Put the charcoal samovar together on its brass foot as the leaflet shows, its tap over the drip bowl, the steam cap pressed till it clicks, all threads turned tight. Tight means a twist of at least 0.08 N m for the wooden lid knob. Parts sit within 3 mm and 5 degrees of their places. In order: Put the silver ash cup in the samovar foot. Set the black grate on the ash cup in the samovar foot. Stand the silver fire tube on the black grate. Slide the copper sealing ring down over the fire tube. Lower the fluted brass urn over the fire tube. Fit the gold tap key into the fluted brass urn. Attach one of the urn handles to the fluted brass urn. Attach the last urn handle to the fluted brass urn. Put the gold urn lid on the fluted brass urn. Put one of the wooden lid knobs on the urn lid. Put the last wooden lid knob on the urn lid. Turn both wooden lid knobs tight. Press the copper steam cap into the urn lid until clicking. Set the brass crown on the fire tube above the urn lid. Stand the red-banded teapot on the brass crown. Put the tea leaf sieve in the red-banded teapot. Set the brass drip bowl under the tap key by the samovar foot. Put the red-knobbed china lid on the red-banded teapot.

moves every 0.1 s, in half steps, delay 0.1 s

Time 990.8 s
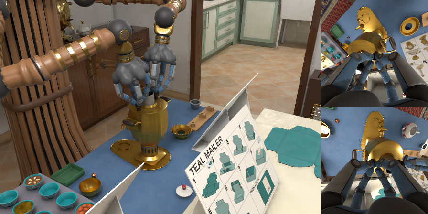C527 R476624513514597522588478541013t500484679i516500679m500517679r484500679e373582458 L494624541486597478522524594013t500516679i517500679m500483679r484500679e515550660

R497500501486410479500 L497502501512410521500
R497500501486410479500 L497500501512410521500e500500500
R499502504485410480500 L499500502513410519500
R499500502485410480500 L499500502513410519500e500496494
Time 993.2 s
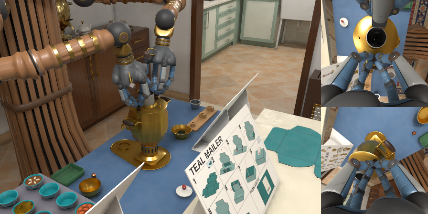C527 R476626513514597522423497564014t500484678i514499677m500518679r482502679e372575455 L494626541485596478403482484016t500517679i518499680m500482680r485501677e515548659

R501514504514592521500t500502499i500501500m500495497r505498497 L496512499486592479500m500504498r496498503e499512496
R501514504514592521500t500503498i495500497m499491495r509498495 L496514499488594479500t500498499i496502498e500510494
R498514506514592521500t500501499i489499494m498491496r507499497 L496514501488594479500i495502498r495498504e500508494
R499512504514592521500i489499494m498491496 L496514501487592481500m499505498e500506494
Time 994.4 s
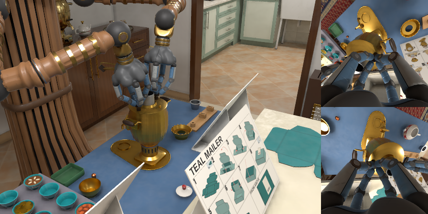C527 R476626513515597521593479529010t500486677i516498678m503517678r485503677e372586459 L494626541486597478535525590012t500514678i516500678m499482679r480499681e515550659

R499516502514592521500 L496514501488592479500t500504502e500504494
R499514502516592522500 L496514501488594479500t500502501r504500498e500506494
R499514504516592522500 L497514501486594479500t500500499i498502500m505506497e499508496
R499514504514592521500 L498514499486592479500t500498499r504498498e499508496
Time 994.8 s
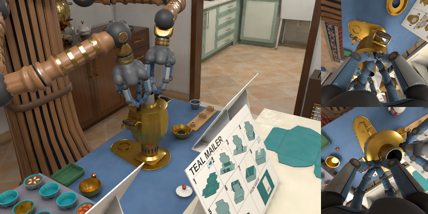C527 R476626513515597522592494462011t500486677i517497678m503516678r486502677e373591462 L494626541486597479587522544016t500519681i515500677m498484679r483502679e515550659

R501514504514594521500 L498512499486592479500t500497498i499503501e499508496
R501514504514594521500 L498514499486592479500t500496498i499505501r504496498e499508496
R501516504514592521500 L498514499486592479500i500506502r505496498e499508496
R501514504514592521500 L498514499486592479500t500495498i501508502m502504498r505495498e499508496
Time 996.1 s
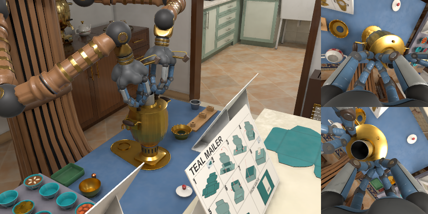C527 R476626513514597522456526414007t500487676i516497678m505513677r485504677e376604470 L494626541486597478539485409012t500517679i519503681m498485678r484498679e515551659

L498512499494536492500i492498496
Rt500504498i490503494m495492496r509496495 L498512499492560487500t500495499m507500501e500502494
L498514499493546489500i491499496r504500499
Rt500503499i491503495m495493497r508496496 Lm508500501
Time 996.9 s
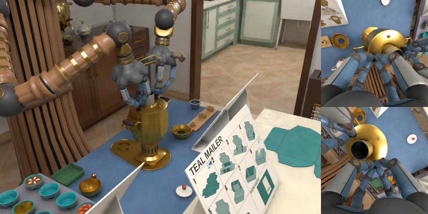C527 R476626513514597522456526414007t500487677i516497678m505513677r485504678e376603470 L495626541486596478509479403014t500516679i515500678m506482680r483499679e515551660

Rt500502499i492503496m495494497r507496496 L495490503502496501500i495501498m500503498
Rm495495497 L496490501508462509500i496500499m499503498r505502498
Ri493503496r506496496 L496494501511426518500t500501500m495501499r500501500e501488492
Ri492503496 L499500502512410521500t500503501i501499500m496500500r497500501
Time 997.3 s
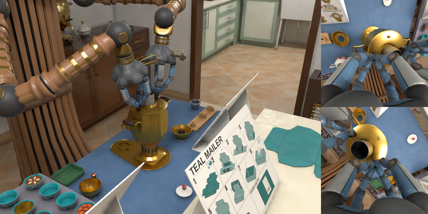C527 R476626513514597522456526414007t500487677i516497678m505513677r485504678e376604470 L494624541486597478522482404009t500513677i513501677m506485678r487500677e515551659

Rt500503499i491503495m495493497r508496496 L499502502514408521500i503499501m496499500
Rt500504498i490503494m495492496r509496495 L500502500514408521500t500502501r497500501e500496494
Ri489503494r510496495 L500502500515408520500
L499502502515408520500i502500501m499500500e501492498
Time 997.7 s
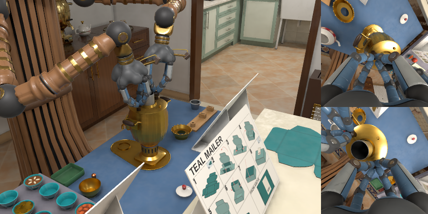C527 R476626513514597522456526414007t500487676i516497678m505513677r485504677e376603470 L494624541485597478580499440012t500516678i515500678m501484678r485500678e515550659

L497502501514408521500i501500501
L500500500512408521500e501494498
L500502500515406520500
L499502502515406520500e501490492
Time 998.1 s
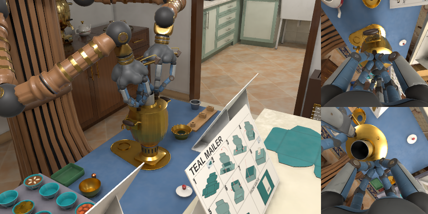C527 R476626513514597522456526414007t500487676i516497678m505513677r485504677e376603471 L494624541486597478599516506013t500516679i516500679m500484678r484500679e515549659

L497502501514408521500
L499502502512408521500e500496500
L500502500514408521500e501492498
L499502502514408521500
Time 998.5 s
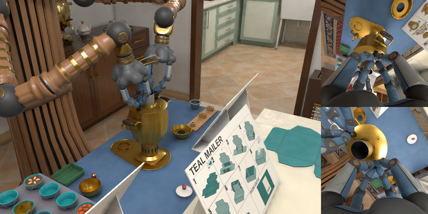C527 R476626513514597522456526414007t500487676i516497678m504513677r485504677e376603470 L494624541486597478567525570013t500516679i516500679m500484678r484500679e515547659

L497502501514408521500e501494498
L500502500514408521500
L500502500514408521500e501490498
L500502500513408519500
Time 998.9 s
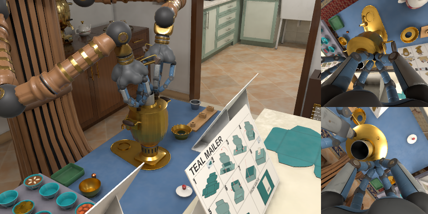C527 R476626513514597522456526414007t500487676i516497678m504513677r485504677e376604470 L494624541485597479501522598013t500516679i516500679m500484678r484500679e516546659

L497500501513408519500e500490494
L497502501514406521500
L499502502514406521500e501494498
L499502502512408521500e500490500
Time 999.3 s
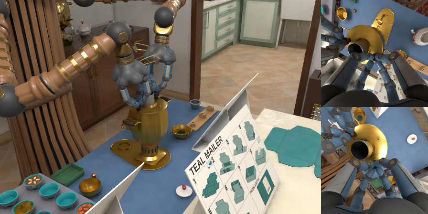C527 R476626513514597522456526414007t500487676i516497678m504513677r485504677e376604470 L494624541486597479435507575013t500516679i516500679m500484678r484500679e516544659

L499502502512408521500
L499502502514408521500e500492494
L500502500514408521500e500486494
L500508500510432516500
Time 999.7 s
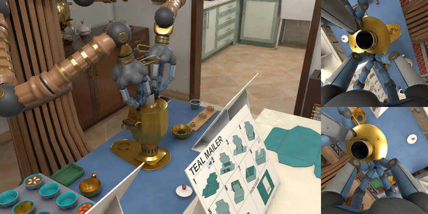C527 R476626513514597522456526414007t500487676i516497678m504513677r485504677e376603471 L494624541485597479402488515013t500516679i516500679m500484678r484500679e516542659

L499522502504470506500
L499522502497518495500
L494518500490562486500m499497503e501516496
L494516500487588481500m499495504e500514494
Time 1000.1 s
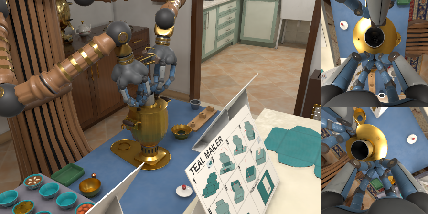C527 R476626513514597522456526414007t500487676i516497678m504513677r485504677e376603471 L495626541486597478403483485009t500516679i516500679m501487676r484500679e516542658

L496512501487594481500e500512494
L496512499487596481500e500512494
L496512501486596479500i498503499r501498500e500510494
L496512501486596479500r502498500e500510494
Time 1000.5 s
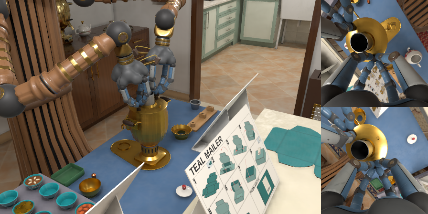C527 R476626513514597522456526414007t500487676i516497678m504513677r485504677e376604470 L494626541486597478411497546013t500517679i518498680m498484679r483501679e516544659

Re504506506 L496510501488594479500m504499501e499514496
L498510499488594479500i496503498m505501500r503498499e500512494
L498510499486596479500t500497499e500508494
Re505506504 L496508499486596479500i495502498m504503499r504498498e499510496
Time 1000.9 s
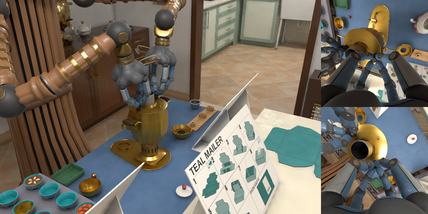C527 R476626513514597522456526414007t500487676i516497678m504513677r485504677e376604471 L494627541486597478472517594018t500518680i518500680m499480681r481500680e516545659

Re499498502 L496508501488594479500m504504499r505498498e499512496
L497508501488594479500t500496498m503505498r506497497e500506494
L498508499486596479500i495502498m502506497r507497497e500504494
L498508499486596479500t500496498m501507496r508495496e500506494
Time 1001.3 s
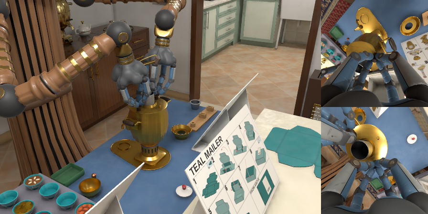C527 R476626513514597522456526414007t500487676i516497678m504513677r485504677e376604470 L494627541485597479541526587018t500518680i518499679m502480681r480503681e515547659

L498508499486594479500m500507496r509494496e499512496
L496508499486594479500i494503497m499507496r510495495e499512496
L496508501486594479500t500495498m500508496r509495496e499508496
L496510501487584481500e500504494
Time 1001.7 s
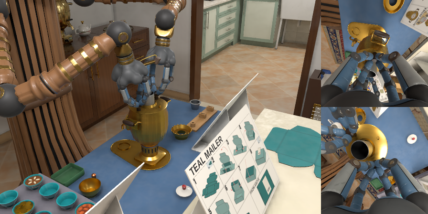C527 R476626513514597522456526414007t500487676i516497678m504513677r485504677e376603470 L494626541486597478591522536016t500517680i518499680m502482679r482500680e515548659

L496510499493550489500t500495497i494501497m500507497r509496496e500504494
hold
Lt500495497
Lm502508497
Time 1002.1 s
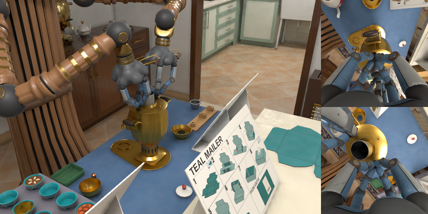C527 R476626513514597522456526414007t500487676i516497678m504513677r485504677e376604470 L495626541486597478599514499015t500517679i517501679m499482679r483501679e515548659

L496510501499514497500
L496512501493548489500r509495496
L496514501489578482500t500495498i493501497m502508496e499510496
L496516501488592479500e500504494
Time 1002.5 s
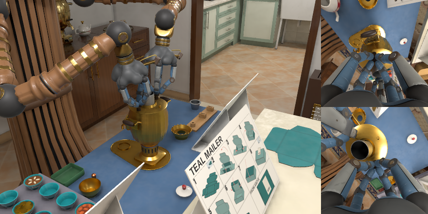C527 R476626513514597522456526414007t500487676i516497678m504513677r485504677e376604470 L494626541486597478599512490014t500516679i517501679m499483679r483499679e515549659

L496516501488594479500e500506494
L496516501490570484500t500497499i493501497r509497495e500506494
L497516501496534492500t500497499m505506497e499510496
Lt500497499e499510496
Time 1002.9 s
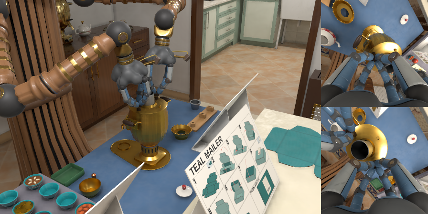C527 R476626513514597522456526414007t500487676i516497678m504513677r485504677e376604470 L494626541486597478574496433011t500515678i517499679m498485678r483499679e515549659

Li493503497m506505498r509498495
Lt500498499
R497502501e503490490 Li493504497m506504498
R495482496m496492496e502466475 Lr509499495
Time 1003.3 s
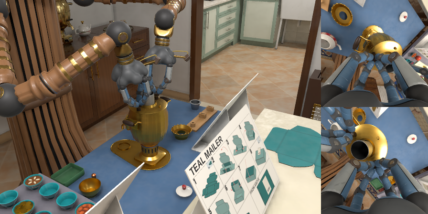C527 R476626513514597522456526414007t500487676i516497678m504513677r485504677e376603470 L494626541486597478569494428011t500515679i516499679m499485678r483499679e515549659

R492470493498498499500t500502499i492502495m496494497r507496496e498452468
R488470492499492497500t500494501i503501500m499505500r496499500e495452471 Li494504497m506504499
R486482491497480497500t500487503i512501502m499513503r487499502e490446467 L499502504t500498499i494505497m505503499r510500495
R483486488491464495500t500486503i514501503m499515503r486500503e485428457 L501480509t500499499r509500495
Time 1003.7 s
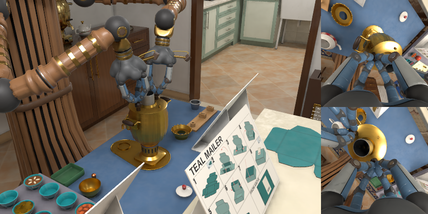C527 R474621512514597521458525413004t500488676i513499676m501511676r488500676e375596465 L494626541486597478569494428011t500516678i516499679m500485678r483499679e515549659

R477492488490454492500r488500503e481434462 L509468511500498500500t500505499i502503498m502495499r502501496
R471496486492450493500e478460476 L515468513502490501500t500513501i513499501m498486501r487501501
R468500488492450493500e479482487 L525474514505476504500t500518501i520497502m497480502r477501504
R466506487490450492500e478490489 L537482516509462505500t500519501i523497502m496478502r474501504
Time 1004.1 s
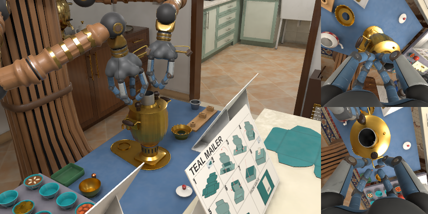C527 R470619508512598518489520403032t500474679i526500679m500526678r474500679e370584457 L497621543486597479571494430018t500520678i516503676m504483677r487499674e515546662

R464514486489448494500e476494490 L546490519512454508500t500519501i523498502m497479501r476501503e499478502
R464518486491448495500e475496492 L549496518512450508500t500518500i521499501m498480500r478501501e502480501
R464522486490450497500e473494491 L549502516511448506500t500518500i520500501m499480500r479500501e501486498
R463528486490450497500e471496491 L548510515511448506500t500518500i519500500m500481500r480500500e499492496
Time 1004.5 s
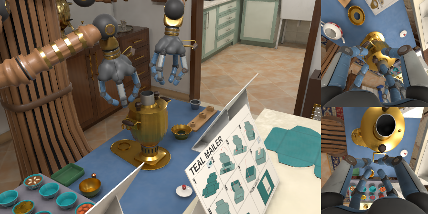C527 R463621506511598515524512404033t500474679i527500679m500526679r473500679e363583455 L505618546487597481588502452061t500541679i539500679m500461679r461500679e515541663

R460532487490448497500e469498492 L546516515511450506500t500516500i518500500m500482500r482500500
R460536487490448497500e466502493 L544522514510450503500t500511500
R460540487492448498500e466504495 L542528514510450503500
R459546489492448498500e466504495 L539534515510448503500
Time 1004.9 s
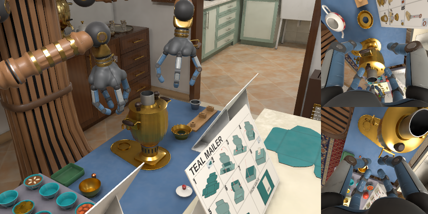C527 R454628502509599512563504423033t500474679i527500679m500526679r473500679e355583453 L517620549490598485599510495108t500564679i563500679m500437679r437500679e515540664

R461550490492448498500e466502495 L536540514510448503500
R462556488492450498500e467504498 L531546514510450501500
R461560490492450498500e466504500 L527550513508450501500
R461564490492448499500 L522556516508448501500
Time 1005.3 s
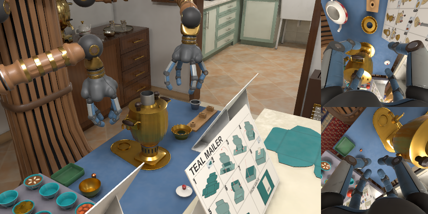C527 R446639499507599509588499453033t500474679i527500679m500526679r473500679e346584452 L525629552492599489593511535112t500566679i566500679m500434679r434500679e515542662

R463570490494448500500 L520562517508448501500
R465576493494448500500 L515566518506450500500
R468580494494448500500 L508570520506450500500e499530489
R470584495494448500500 L505574523506448500500e499528489
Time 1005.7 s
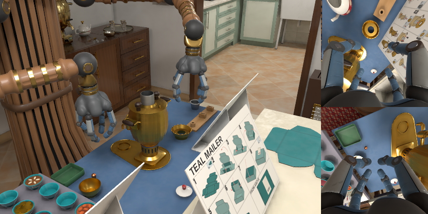C527 R438654496504600506600497491033t500474679i527500679m500526679r473500679e339586453 L530642556494600492572509568112t500566679i566500679m500434679r434500679e515548661

R470590495494448500500 L499578523506448500500e498534493
R473594498494448500500e498506499 L492582525507448498500e497540495
R477594499496452501500e506502500 L487582527505448497500e495538496
R481592500496454501500 L478588529505448497500e494546498
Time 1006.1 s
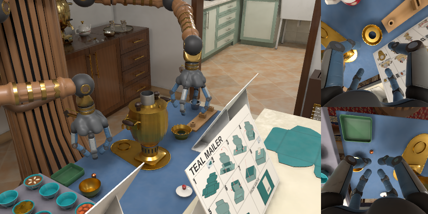C527 R432673495502600503595497531033t500474679i527500679m500526679r473500679e336588453 L530659560497600496540505592112t500566679i566500679m500434679r434500679e515555661

R485576499496464501500 L473586531505450497500e493546502
R489552501497476501500 L469584532505454497500e492544506
R493528502497486501500 L470568526503464497500e492538504
R497512501 L477548520503476499500e494526504
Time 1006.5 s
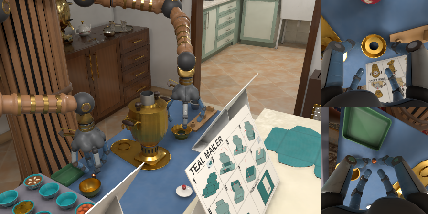C527 R429690495500600501583500556033t500474679i527500679m500526679r473500679e338589454 L525678567499600499503501600112t500566679i566500679m500434679r434500679e513565662

L487526513501486498500
L494510504
L498502499500500500500
hold
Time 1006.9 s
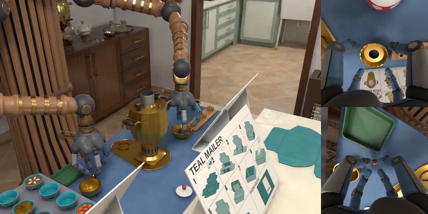C527 R429691495500600500581500558033t500474679i527500679m500526679r473500679e338589454 L522684570500600500490500600112t500566679i566500679m500434679r434500679e513568663

hold
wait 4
L498500499
hold
hold
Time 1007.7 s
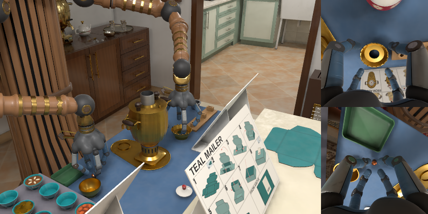C527 R429691495500600500582500558033t500474679i527500679m500526679r473500679e338589454 L522684569500600500491500600112t500566679i566500679m500434679r434500679e513568663

hold
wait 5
R497516501
R498530499
R499532502
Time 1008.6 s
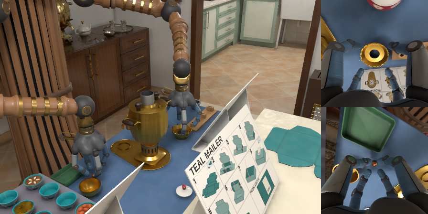C527 R429693495500600500582500558033t500474679i527500679m500526679r473500679e338590454 L522684569500600500491500600112t500566679i566500679m500434679r434500679e513568662

R499524502
R499514502
hold
hold
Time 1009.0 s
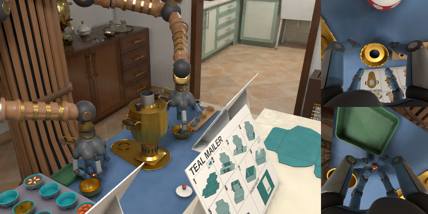C527 R429698495500600500582500558033t500474679i527500679m500526679r473500679e339593456 L522684569500600500491500600112t500566679i566500679m500434679r434500679e513568662

Rt500503500i497500500m500498500r503500500
Rt500505500i495500500m500495500r506500500
Rt500505500i494500500
Rt500505500i494500500m500495500r506500500
Rt500505500i494500500m500495500r506500500
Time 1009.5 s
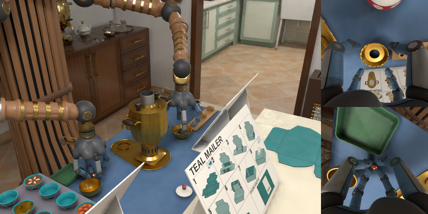C527 R429697495500600500582500558024t500478679i522500679m500522679r478500679e339593456 L522684569500600500491500600112t500566679i566500679m500434679r434500679e513568662

Rt500505500i494500500m500495500r506500500
Rt500505500i494500499m500495500r506500499
Rt500505500i494500499m500495500r507500499
Rt500501499i497500498m500498499r503500498
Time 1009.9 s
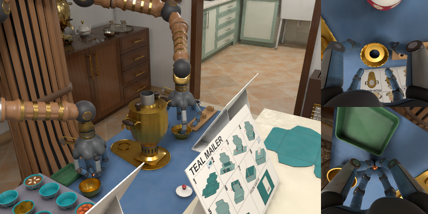C527 R429697495500600500582500558015t500483679i517500680m500518679r483500680e339593456 L522684569500600500491500600112t500566679i566500679m500434679r434500679e513568662

Rt500504496i492500495m500493495r509500495
Rt500508494i486500492m500487492r514500491
Rt500510494i484500491m500485491r516500491
hold
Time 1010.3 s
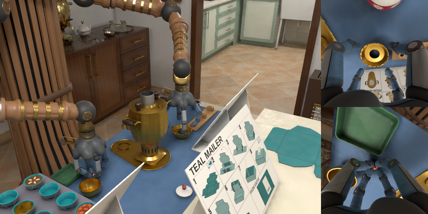C527 R429698495500600500582500558013t500484678i516500679m500516678r484500679e339593456 L522684569500600500491500600112t500566679i566500679m500434679r434500679e513569662

hold
R498476499m499487493
R499450496
R505426485500502500500
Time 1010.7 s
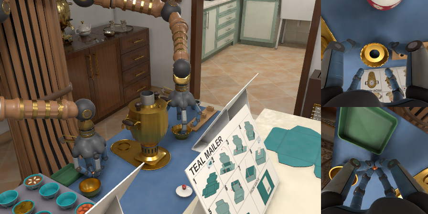C527 R429694494500600500582500558012t500484678i516500679m500516678r485500679e338592455 L522684569500600500491500600112t500566679i566500679m500434679r434500679e513569662

R512412477500506500500
R519404473500508500500
R528400473502510501500e517444480
R537400478502510501500
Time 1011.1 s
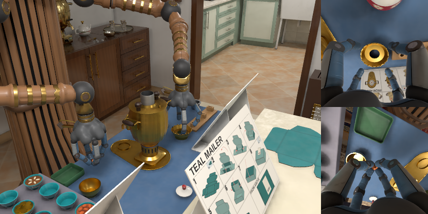C527 R432674489500600500584500554012t500484678i516500679m500516678r485500679e337583451 L522684569500600500491500600112t500566679i566500679m500434679r434500679e513569662

R545400485500510500500
R551404491500510500500
R559408494499510502500e561452493
R565412500499510502500e571450496
